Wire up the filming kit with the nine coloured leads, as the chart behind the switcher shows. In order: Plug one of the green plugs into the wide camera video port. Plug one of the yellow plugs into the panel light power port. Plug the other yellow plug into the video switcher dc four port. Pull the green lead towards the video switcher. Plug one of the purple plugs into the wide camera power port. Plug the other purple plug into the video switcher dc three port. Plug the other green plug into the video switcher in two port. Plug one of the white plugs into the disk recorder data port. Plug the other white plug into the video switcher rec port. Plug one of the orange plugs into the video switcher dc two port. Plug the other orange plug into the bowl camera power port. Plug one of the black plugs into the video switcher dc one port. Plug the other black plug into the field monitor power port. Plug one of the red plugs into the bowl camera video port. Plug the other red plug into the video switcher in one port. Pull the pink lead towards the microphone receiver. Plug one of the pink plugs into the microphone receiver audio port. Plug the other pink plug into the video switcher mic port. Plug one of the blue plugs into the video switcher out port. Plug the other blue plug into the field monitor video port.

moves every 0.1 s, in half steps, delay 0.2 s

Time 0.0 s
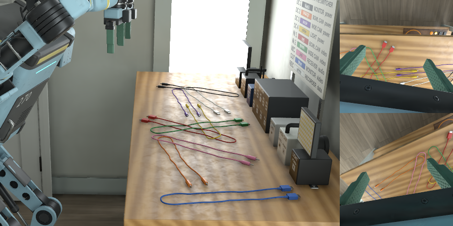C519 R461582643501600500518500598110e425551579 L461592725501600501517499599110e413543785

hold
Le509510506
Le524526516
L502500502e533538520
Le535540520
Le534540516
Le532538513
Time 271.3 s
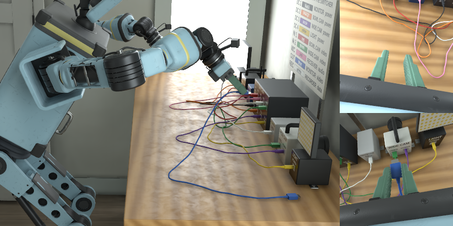C519 R562610638571570500500500400020e476580578 L513631805570571492489500401029e407604842

R468518625500508502500e552478585
R470530621500508500500e550482592
R470538619500508500500e547492598
R471536613500508500500e541500598
R473524607500508500500e533498600
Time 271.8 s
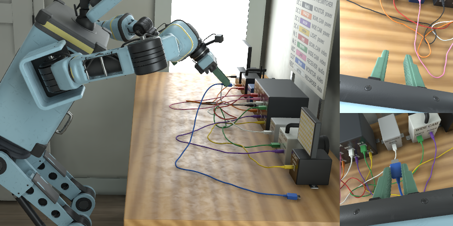C519 R555614668571571495493500400020e488576596 L513631806570571492489500401029e407604842

R476514591500506500500e524498589
R480508577502506500500e516500577
R485506557502504500500e509500559
R490504544500502500500
R495500524
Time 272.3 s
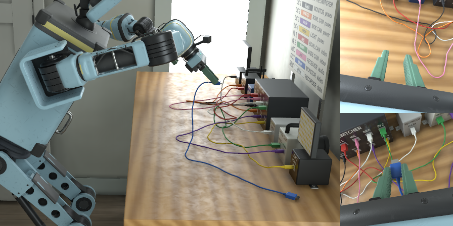C519 R548620694570571491486501401020e496576624 L513631806570571492489500401029e407604842

hold
hold
hold
hold
B501501501
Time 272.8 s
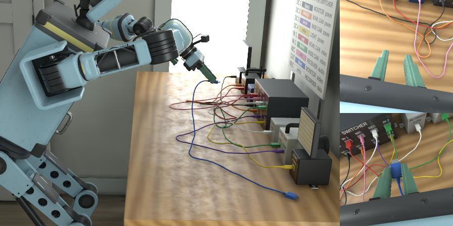C519 R547620697570571490486500401020e496576627 L513631805570571492489500401029e407604842

B507505509
B516513523
B526522537
B533528546
B535530549
R500500500500502500500 B532527546
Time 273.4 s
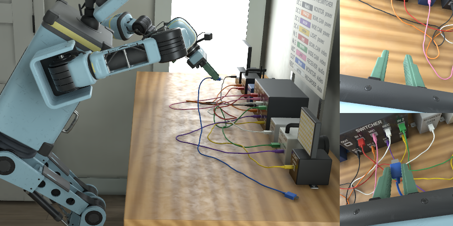C519 R552620711571571495492501400020e506576638 L512631817571571497495501400029e404604848

B525520535
B514511520
hold
hold
hold
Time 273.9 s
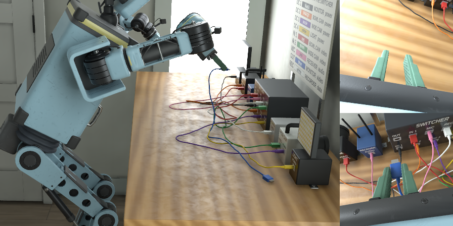C519 R563620749570571504506500400020e527576669 L507632848570571506509500400029e395604861

hold
hold
hold
hold
R510512501
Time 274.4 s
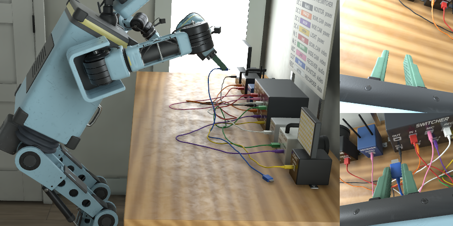C519 R562620747571571504506501400020e526576668 L507631847570571507509500400029e395604861

R524528502
R541546502
R553556503
R561562503
R565562502
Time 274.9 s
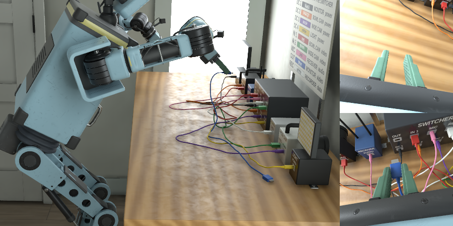C519 R568627748570571504505500400020e528582669 L507631847570571507509500400029e395604861

R559554503
R547540502
R532526502
R520516501
R510508501
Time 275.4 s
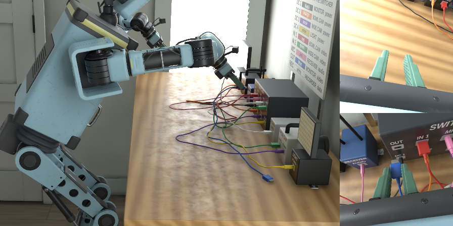C519 R583641748570571504505500400020e529591672 L507631847570571507509500400029e395604861

hold
hold
hold
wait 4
R502500490
R506500483
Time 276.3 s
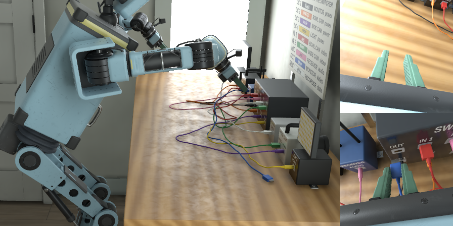C519 R585642748571571504506500400020e529592672 L507631847570571507509500400029e395604861

R510500486
R509502496e499492498
R506502500e499494504
hold
hold
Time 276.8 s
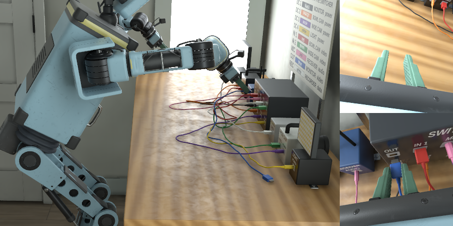C519 R587642746571571504506500400020e530591670 L507631847570571507509500400029e395604861

hold
R504500501500498502500
R510502502499498504500
R512502501
R514500502
R514498502
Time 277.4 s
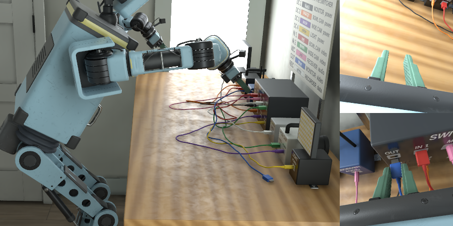C519 R588642746570572504506500400020e530591671 L507631847570571507509500400029e395604861

R514500502
hold
hold
hold
R515502500
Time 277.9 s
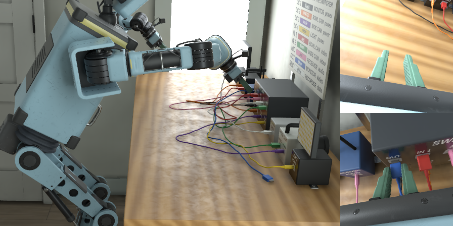C519 R590642746569572504506500400020e529592672 L507631846571571507509500400029e395604861

R521500499
R527502501
R531502502
hold
hold
R518502501
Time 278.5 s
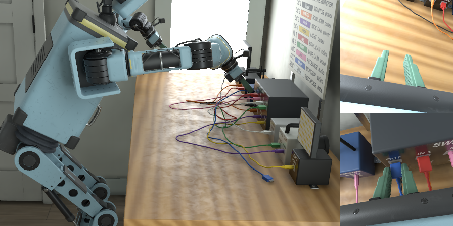C519 R591642746568574504506499400020e529592673 L506631846571570507509500400029e395604861

R508502500
R502502499
R498500500
hold
R498500500
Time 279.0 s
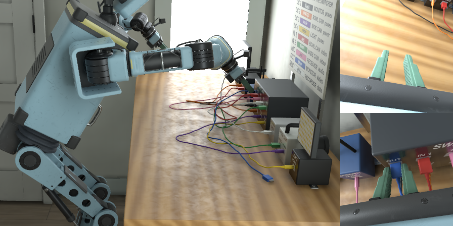C519 R592642746569572504506500400020e530592672 L507631847570571507509500400029e395604861

hold
hold
R498500500500500500512 L500500500500500500517
hold
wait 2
R494494500 L506500493
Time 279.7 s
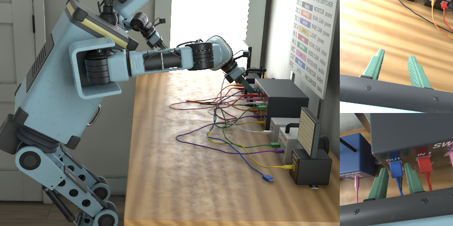C519 R592643746570572505507500400032e530592672 L507631847570571507509500400046e395604861

R482482499 L516500479500504500500
R467466493 L529502460500508500500
R452454486 L542502441500510500500
R449456458500496500500 L555502421500512500500
R455470418500492502500e497468398 L570500404498516500500
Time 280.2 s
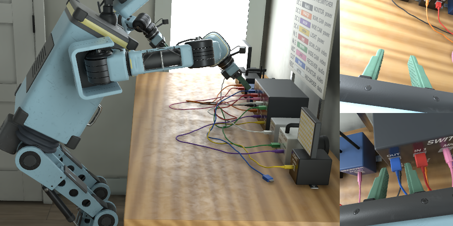C519 R586637746570572505507500400032e529589670 L511631841571571504505501400046e399602862

R465486386500490502500e491476374 L577502394498518501500
R469496372500488500500 L580502388500518500500e623452486
R471500371500486500500 L578502390500518500500e624456474
R473500373500486502500 L577500392498516500500e618464466
R473500371500486500500 L578502390498518500500e619470454
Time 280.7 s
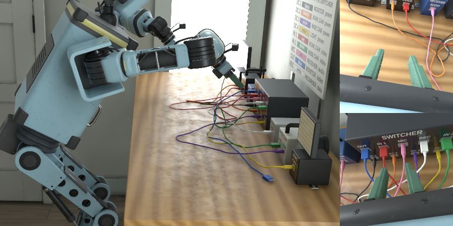C519 R576631720569571511515500401032e528583643 L532632815570571494491501400046e427591862

R473502373500486500500 L577502392500518500500e613476446
R473502373500488500500 L577502392500518500500e609486439
R472498375500488500500 L577500392498518500500e602494433
R474498376500486500500 L573500399498516500500e590494430
R475500374500486500500 L567500408500514500500e578496431
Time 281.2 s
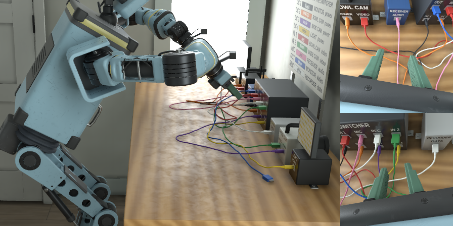C519 R568631686568571519527500404032e511587606 L554632786568571482475500403046e458583849

R474500382500488500500 L555500423500512500500e560502441
R476498393500490500500 L544502439498512500500e548504448
R482498411500492500500 L534500455499508498500e535504459
R485500428500492500500 L524502469500506498500
R490498444500494500500 L515498481
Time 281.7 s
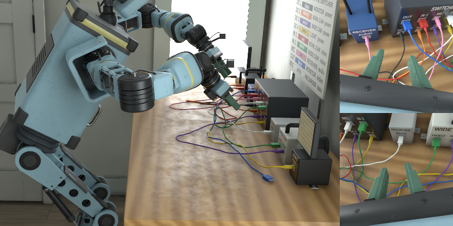C519 R562631655565571527538500408032e481599581 L570632766565571474463500407046e478583832

R492498461498496500500 L506498493
R495500478
R498500491500500500500
hold
hold
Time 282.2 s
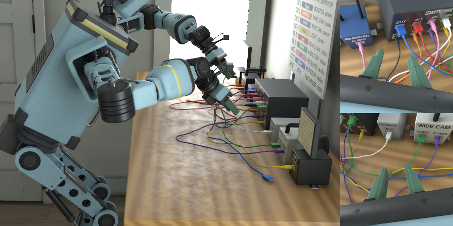C519 R559631644564571529542499409032e467605577 L572632762565571473461500408046e481583828

hold
L500500500 B500499497
B500497490
B501494479
B502490467
B503487457
